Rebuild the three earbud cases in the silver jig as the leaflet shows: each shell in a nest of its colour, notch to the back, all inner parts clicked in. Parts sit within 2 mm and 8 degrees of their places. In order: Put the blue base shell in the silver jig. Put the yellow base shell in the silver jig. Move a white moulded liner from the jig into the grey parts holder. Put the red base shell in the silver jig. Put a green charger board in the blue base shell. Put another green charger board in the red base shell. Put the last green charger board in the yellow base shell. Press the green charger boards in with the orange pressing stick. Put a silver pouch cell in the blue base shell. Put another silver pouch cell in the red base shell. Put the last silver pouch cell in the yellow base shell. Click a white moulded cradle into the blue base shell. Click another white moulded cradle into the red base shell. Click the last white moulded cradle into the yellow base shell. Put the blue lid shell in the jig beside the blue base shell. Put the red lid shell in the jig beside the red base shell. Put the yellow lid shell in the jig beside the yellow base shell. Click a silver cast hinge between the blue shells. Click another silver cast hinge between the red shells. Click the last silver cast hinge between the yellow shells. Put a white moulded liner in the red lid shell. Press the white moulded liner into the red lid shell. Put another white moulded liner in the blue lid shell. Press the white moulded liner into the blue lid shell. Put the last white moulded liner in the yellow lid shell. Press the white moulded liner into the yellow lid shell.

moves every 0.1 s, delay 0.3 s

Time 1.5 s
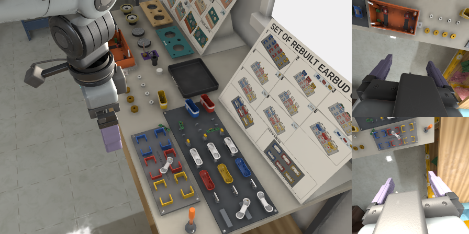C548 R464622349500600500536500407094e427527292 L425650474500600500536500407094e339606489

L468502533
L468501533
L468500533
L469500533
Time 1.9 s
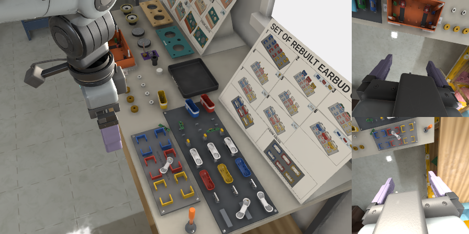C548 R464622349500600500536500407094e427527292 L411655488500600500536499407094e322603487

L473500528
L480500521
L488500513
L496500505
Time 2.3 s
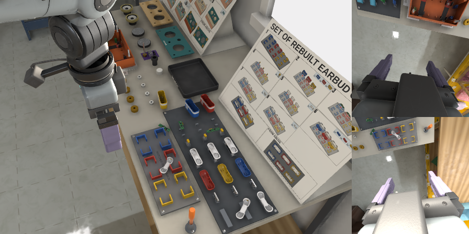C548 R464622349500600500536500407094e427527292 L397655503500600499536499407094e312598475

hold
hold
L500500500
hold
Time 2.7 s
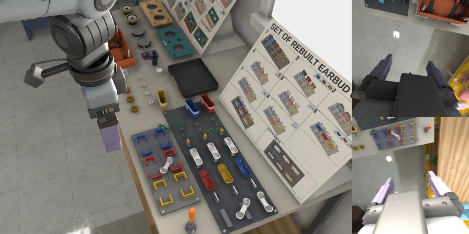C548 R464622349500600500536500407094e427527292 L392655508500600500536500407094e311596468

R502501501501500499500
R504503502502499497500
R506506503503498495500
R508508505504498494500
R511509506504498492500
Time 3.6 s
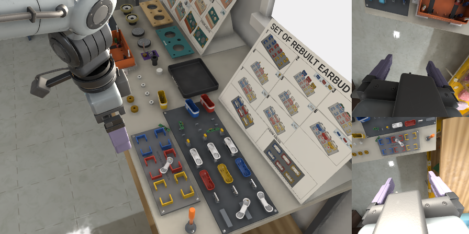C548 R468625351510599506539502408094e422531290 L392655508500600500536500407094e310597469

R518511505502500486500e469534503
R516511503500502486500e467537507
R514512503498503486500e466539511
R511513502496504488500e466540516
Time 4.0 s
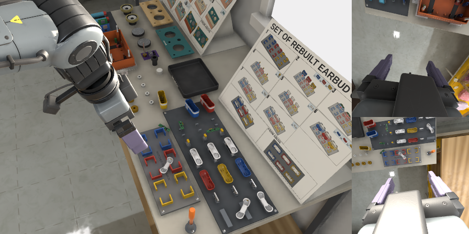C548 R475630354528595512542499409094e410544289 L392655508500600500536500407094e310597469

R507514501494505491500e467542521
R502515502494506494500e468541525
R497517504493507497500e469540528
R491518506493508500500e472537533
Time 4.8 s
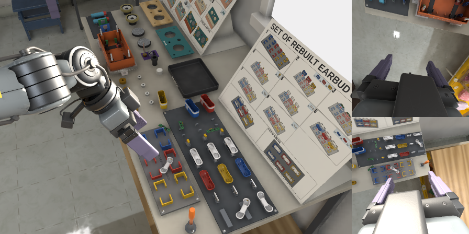C548 R480643357551586495528478406094e383579307 L392655508500600500536500407094e310596469

R473515529500501513500e487521539
R472512533501500514500e489518539
R473509535502499514500e491516538
R474507536504498513500e493513536
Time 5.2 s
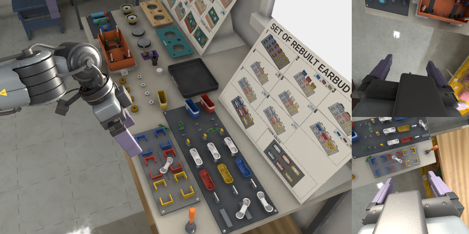C548 R471651365537592487524477406094e374592325 L392655508500600500536500407094e310596469

R477504534505497512500e495509532
R480501531505497511500
R483500528505497509500
R486499523504498507500e498504519
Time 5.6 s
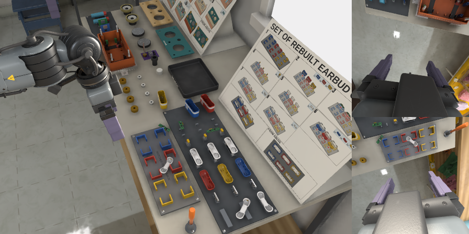C548 R458656381517598491530486406094e370599342 L392655508500600500536500407094e310597469

R490498516503499505500e500503511
R495499509502499503500
R498499504
hold
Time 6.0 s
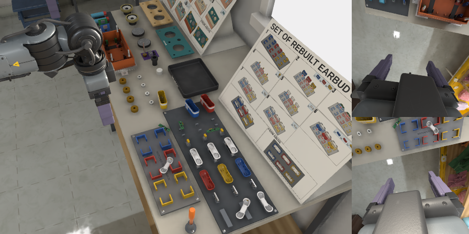C548 R450656393503600498535497406094e368601354 L392655508500600500536500407094e310596469

R500500500
hold
hold
B505498500
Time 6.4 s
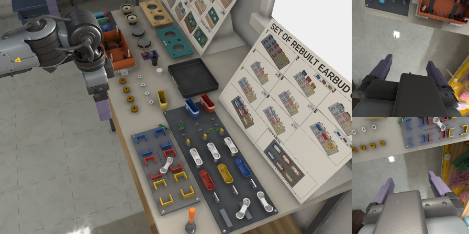C548 R449655396500600500536500407094e368602355 L392655508500600500536500407094e310597469

B516494500
B530490500
R504499500500500500500 B542486500
L503500501 B550483500
B554481500
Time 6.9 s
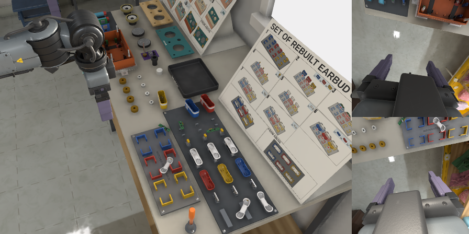C548 R451656396500600500536500407094e371602355 L394655508500600500536500407094e314597469

B553482500
B547484500
B538487500
B527491500
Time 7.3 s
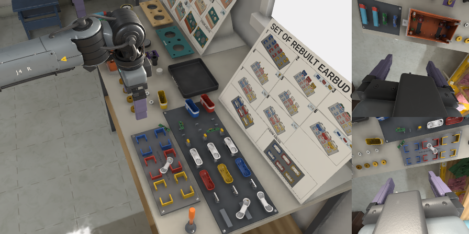C548 R474655397500600500536500407094e393602356 L417655509500600500536500407094e336597470

B513495500
hold
hold
R499500500
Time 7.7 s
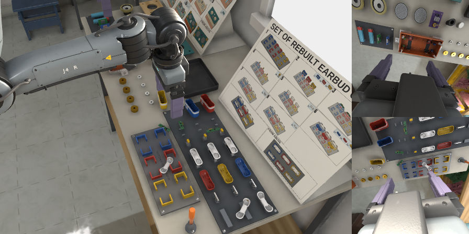C548 R493655397500600500536500407094e412602357 L437655509500600500536500407094e355597471

hold
hold
hold
hold
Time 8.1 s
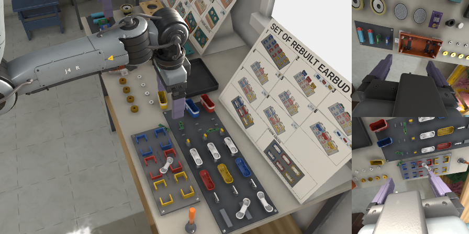C548 R493655397500600500536500407094e412602357 L436655509500600500536500407094e355597471

hold
hold
hold
hold
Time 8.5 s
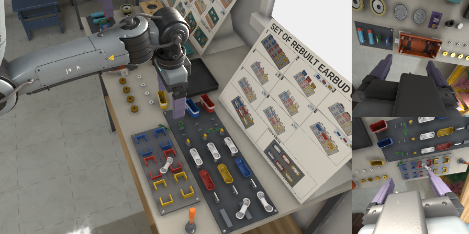C548 R493655397500600500536500407094e412602357 L437655509500600500536500407094e355597471

hold
R500499501500501500460
R498497504500509500460
R497494507500518500460
R496494510500526500460
R495496513500532500460
R495499515500535500472
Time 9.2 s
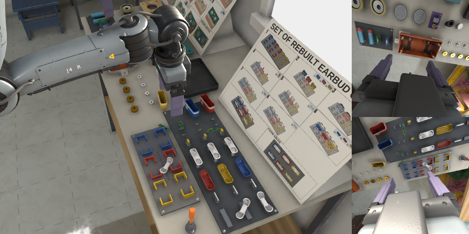C548 R493654399500600500527500404082e413602356 L437655509500600500536500407094e355597471

R494500514500535500500
R494503514501534500500
R495507513501533500500
R496512511500527500500
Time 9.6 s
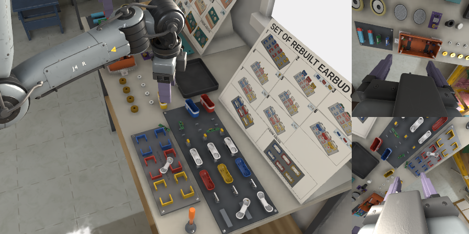C548 R491653404500600500478500403052e418602351 L437655509500600500536500407094e355597471

R497516508500520500500
R497518506500513500500
R498519504501508500500
R500519502
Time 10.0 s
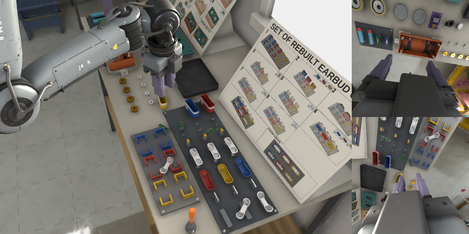C548 R489657409500600500437500422032e423603349 L437655509500600500536500407094e355597471

R499520500500501500500
R499520500500501500500
R500519500500501500500
R500519501
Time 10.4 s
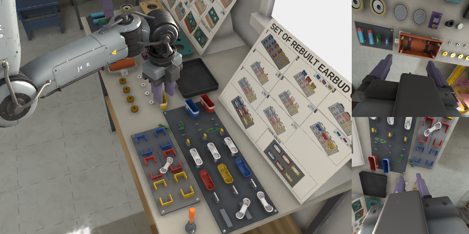C548 R488665411500600501429500429032e421603353 L437655509500600500536500407094e355597471

R500519500
R500518500500501500500
R500516500
R501509501
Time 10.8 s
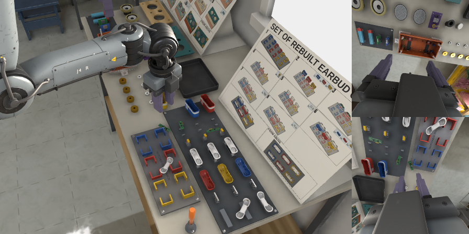C548 R488674411500600500428500430032e418604358 L437655509500600500536500407094e355597471

R500502500
hold
hold
R509496507500504500500
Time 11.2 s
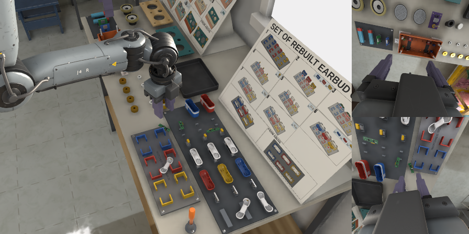C548 R488680411500600500428500431032e416604362 L437655509500600500536500407094e355597471

R520493514500508500500
R531493522500511500500
R535497525500513500500
R532503523500512500500
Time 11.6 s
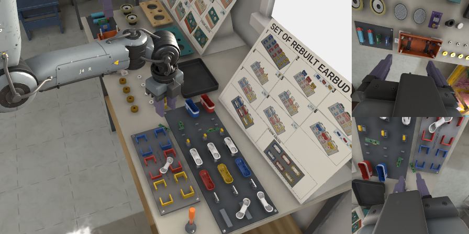C548 R490679413500600500425500434032e418604363 L437655509500600500536500407094e355597471

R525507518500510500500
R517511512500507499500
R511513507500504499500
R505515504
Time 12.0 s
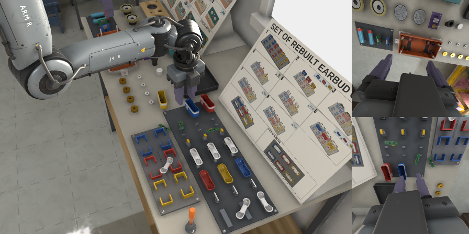C548 R505679423500600500414500448032e431606373 L437655509500600500536500407094e355597471

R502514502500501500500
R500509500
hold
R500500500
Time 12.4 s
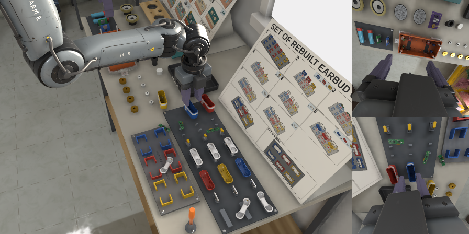C548 R509685426500600500412500453032e436606381 L437655509500600500536500407094e355597471

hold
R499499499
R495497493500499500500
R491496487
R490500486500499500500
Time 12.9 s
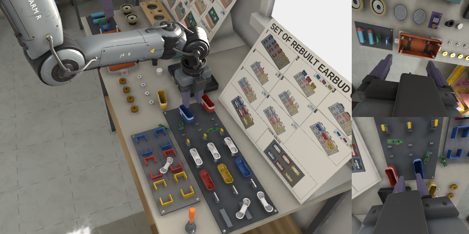C548 R509686426500600500411500454032e436606382 L437655509500600500536500407094e355597471

R492504490500499500500
R496504495500499500500
hold
hold
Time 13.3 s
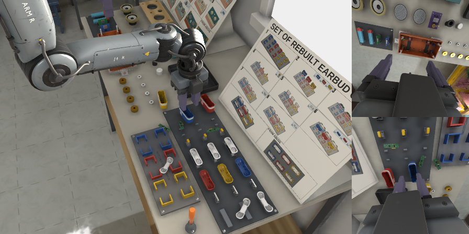C548 R506685422500600500412500452032e432606379 L437655509500600500536500407094e355597471

hold
R500505500
R499510500500501500500
R499511500
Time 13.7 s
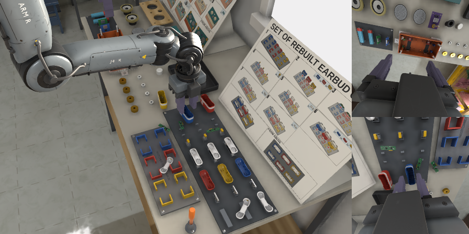C548 R505686420500600500412500452032e431606378 L437655509500600500536500407094e355597471

R499510501
R500506500
hold
hold
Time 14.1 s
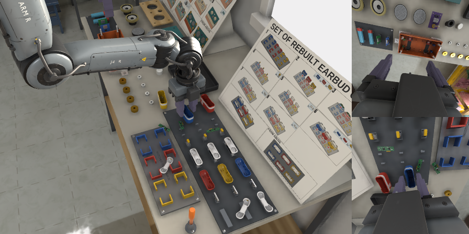C548 R504690420500600500412500452032e431606380 L437655509500600500536500407094e355597471

R500500500500500500486
hold
hold
hold
hold
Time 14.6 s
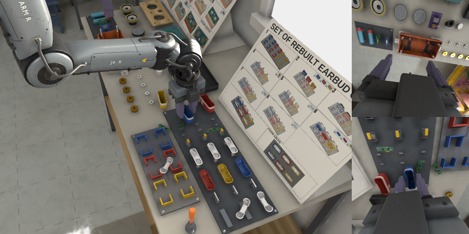C548 R504691420500600500412500452032e431606381 L437655509500600500536500407094e355597471

hold
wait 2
R498490497
R494480492500501500500
R486479482500503500500
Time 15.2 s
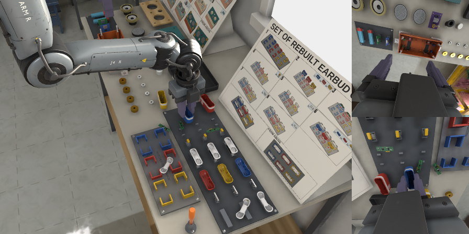C548 R504691420500600500412500452022e431606381 L437655509500600500536500407094e355597471

R478483473500505500500
R473490467500505501500
R473497467500505501500
R478502472499504500500
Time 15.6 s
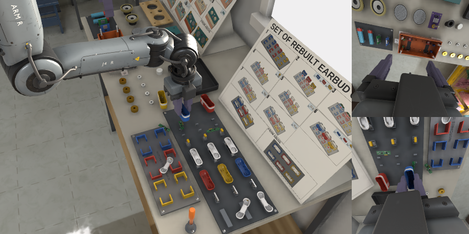C548 R500683415501600500411501455022e427606375 L437655509500600500536500407094e355597470

R482504478499503500500
R488506485500503500500
R493508491500502500500
R497506496
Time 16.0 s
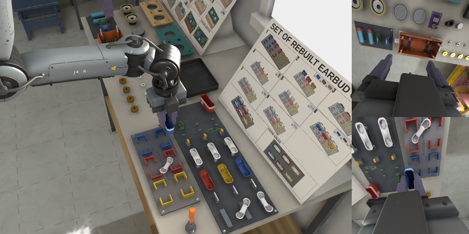C548 R490682402500600500408500461022e413603368 L437655509500600500536500407094e355597470

Re499500496
hold
hold
R500504500
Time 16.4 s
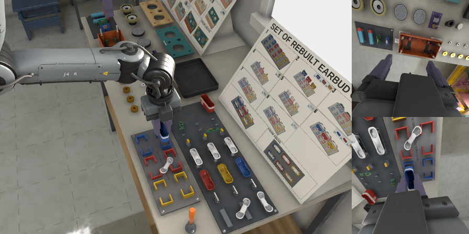C548 R487685398500600500407500464022e408602370 L437655509500600500536500407094e355597471

R500509500499500499500
R499510500
R499509500
R500507500
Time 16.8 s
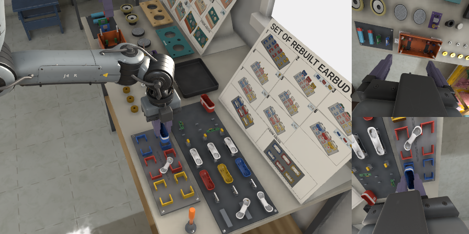C548 R487686398500600500407500464022e408602369 L437655509500600500536500407094e355597471

R500506499500500500510
R499503498500500500508
hold
hold
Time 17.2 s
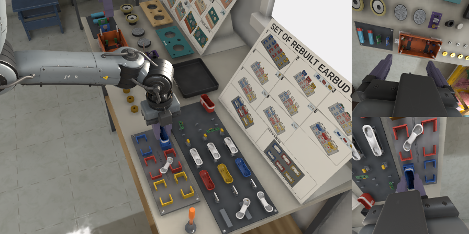C548 R487690398501600499407501464022e408602371 L437655509500600500536500407094e355597471

hold
hold
hold
hold
